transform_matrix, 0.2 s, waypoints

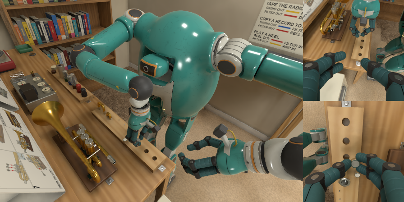R 333 117 895, 1 -1 -100, 100 8 1, 6, tips 0 -12 145, 12 12 147, -12 12 147. L 333 313 1017, 12 -76 -64, -99 -17 1, 28, tips 0 21 146, 12 -21 147, -12 -26 147. Base. Camera 599 397 1397, -58 -51 -63, -69 72 6
right matrix: -0.075 0.997 0.007 0.333 0.997 0.075 -0.015 0.117 -0.015 0.006 -1.000 0.895; gripper: 0.006; thumb: 0.000 -0.012 0.145; index: 0.012 0.012 0.147; middle: -0.012 0.012 0.147
left matrix: 0.115 -0.986 0.121 0.333 -0.628 -0.167 -0.760 0.313 0.770 0.012 -0.638 1.017; gripper: 0.028; thumb: 0.000 0.021 0.146; index: 0.012 -0.021 0.147; middle: -0.012 -0.026 0.147
base: 0.000 0.000 0.000

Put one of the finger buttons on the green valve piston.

right matrix: -0.073 0.997 0.007 0.354 0.997 0.074 -0.007 0.095 -0.008 0.007 -1.000 0.935; gripper: 0.000; thumb: 0.000 -0.003 0.141; index: 0.012 0.004 0.144; middle: -0.012 0.004 0.144
left matrix: 0.114 -0.986 0.122 0.333 -0.629 -0.167 -0.760 0.313 0.769 0.010 -0.639 1.018; index: 0.012 -0.022 0.147; middle: -0.012 -0.027 0.148
